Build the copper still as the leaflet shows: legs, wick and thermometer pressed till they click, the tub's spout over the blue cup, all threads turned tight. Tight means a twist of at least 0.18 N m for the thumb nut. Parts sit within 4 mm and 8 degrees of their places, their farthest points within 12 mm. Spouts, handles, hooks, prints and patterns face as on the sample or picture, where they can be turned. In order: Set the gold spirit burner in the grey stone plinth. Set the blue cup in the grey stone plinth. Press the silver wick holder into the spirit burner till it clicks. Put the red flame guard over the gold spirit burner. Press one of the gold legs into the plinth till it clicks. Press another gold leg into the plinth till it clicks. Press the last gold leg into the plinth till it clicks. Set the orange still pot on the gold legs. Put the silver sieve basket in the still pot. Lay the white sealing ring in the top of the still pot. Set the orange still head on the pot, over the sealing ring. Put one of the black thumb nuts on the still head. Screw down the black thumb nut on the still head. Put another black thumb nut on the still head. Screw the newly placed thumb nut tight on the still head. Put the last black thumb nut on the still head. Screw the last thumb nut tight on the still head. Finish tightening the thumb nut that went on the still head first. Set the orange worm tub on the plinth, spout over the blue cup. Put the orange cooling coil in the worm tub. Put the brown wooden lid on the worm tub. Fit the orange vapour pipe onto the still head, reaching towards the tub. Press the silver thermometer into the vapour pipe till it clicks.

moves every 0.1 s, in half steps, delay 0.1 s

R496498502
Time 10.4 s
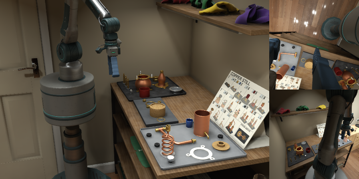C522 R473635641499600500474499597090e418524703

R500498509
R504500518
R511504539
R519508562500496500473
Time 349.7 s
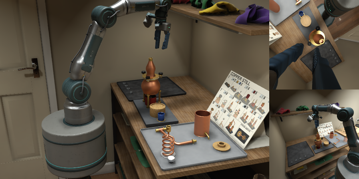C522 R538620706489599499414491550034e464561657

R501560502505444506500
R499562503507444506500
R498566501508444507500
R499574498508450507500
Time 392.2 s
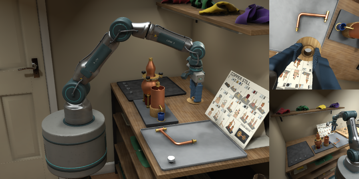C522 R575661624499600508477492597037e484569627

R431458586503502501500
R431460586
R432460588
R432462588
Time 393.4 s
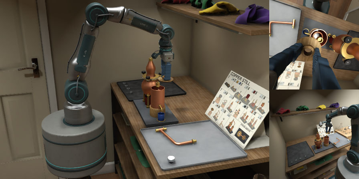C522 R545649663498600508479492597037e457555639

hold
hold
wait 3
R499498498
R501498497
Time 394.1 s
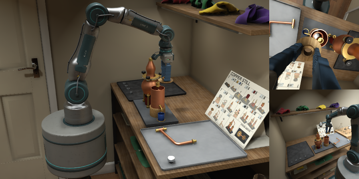C522 R545650663498600508479492597037e457555639

hold
hold
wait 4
R491498504
R482500508
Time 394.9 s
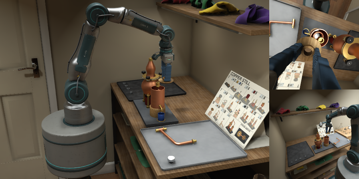C522 R545650663498600508479492597037e457555639

R469500519
R461500524
R457500526
R461500524502500499500
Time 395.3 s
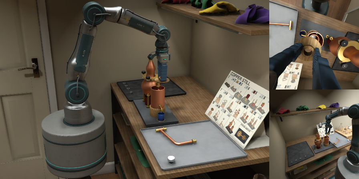C522 R538650667499600508479492597037e452554639

R473504517
R484506509
hold
hold
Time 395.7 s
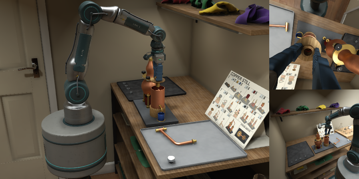C522 R534652670499600509479491597037e449553639

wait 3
R497498499
hold
hold
R497500499
R499504498
R499508498
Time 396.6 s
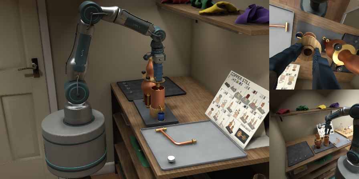C522 R534652670499600509479491597037e449553639

R499510498
R497510499
R497510499
R497508499
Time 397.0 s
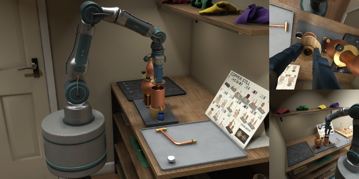C522 R534654669499600509479491597037e450553639

R497508499
R497510499
R498510501
R500510500
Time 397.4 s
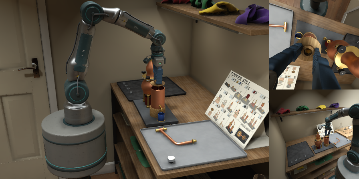C522 R534657669499600509479491597037e451554640

R500510500
R497510499
R497508499
R498508501
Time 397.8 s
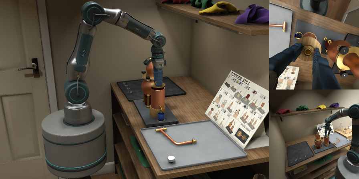C522 R534659669499600509479491597037e452554640

R500510500
R500510500
R497510499
R497508499
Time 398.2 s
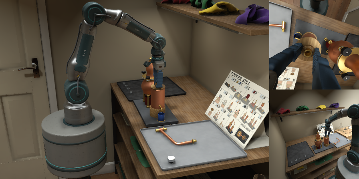C522 R534662670499600509479491597037e453554640

R497508499
R497508499
R497498499
hold
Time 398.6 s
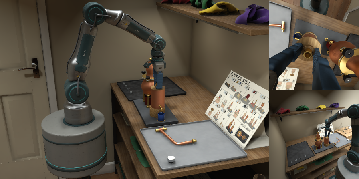C522 R534663670499600508479492597037e454554640

hold
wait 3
R497496499500500500510
R497496499500500500509
hold
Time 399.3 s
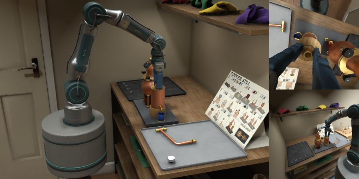C522 R534663669499600509479491597038e454554640

hold
hold
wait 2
R497490503
R498482505
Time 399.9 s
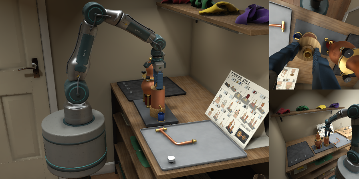C522 R534662670499600509479491597046e453554640

R497468503
R497460499
R500450489500504500500
R503452477500510500477
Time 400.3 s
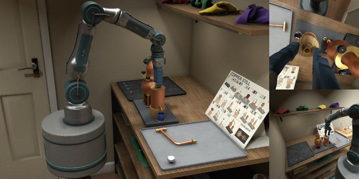C522 R534655670499600509480491598046e450553639

R507466448502520499500
R512484420502530499500
R517504398503542497500
R519518388502552495500
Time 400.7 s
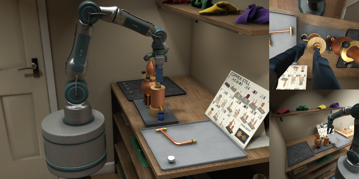C522 R537651655502599510500490599023e448553635

R519526386505556496500
R519532388505558496500
R518540391505558496500
R518550395505558496500
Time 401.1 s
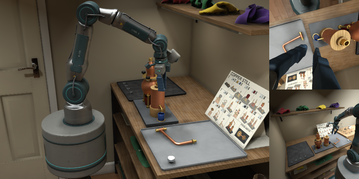C522 R541658632509599513539485591023e450553630

R517562402507556497500
R515574412509556496500
R512588424509556496500
R509596439509556496500
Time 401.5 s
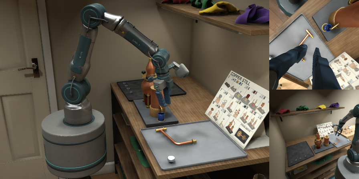C522 R545671616516598514568479571023e456555626

R506602455508550499500
R504602470508540499500
R502590484504524498500
R499574494501512497500
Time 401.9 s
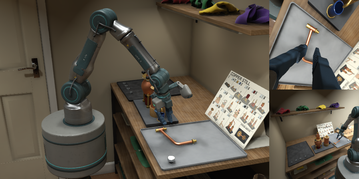C522 R546694607521596515587474543023e470562617

R498548501
R496530502
R496512502
hold
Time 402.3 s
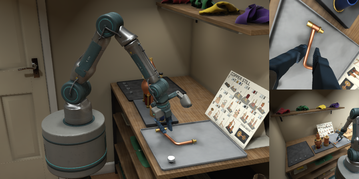C522 R546701607522596515587473541023e475565616

hold
hold
hold
R499496503
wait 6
R497504503
R497512503
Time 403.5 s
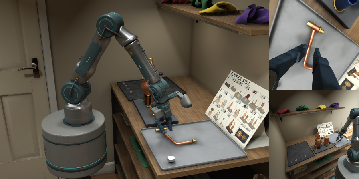C522 R546702607523596515587473541023e475565616

R497520503
R496524502497500499500
R496520502
R497512503
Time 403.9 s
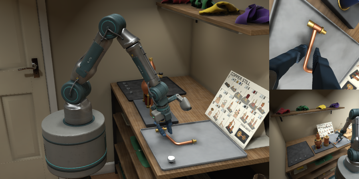C522 R546706607523596514587474542023e478567615

R496506502
hold
R496498502
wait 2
R498502501
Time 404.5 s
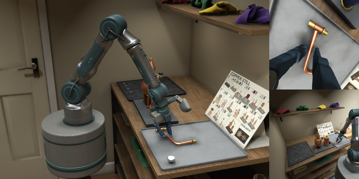C522 R546707607523596514587473542023e479567615

R498506501
R498510501
R498510501
R498508501
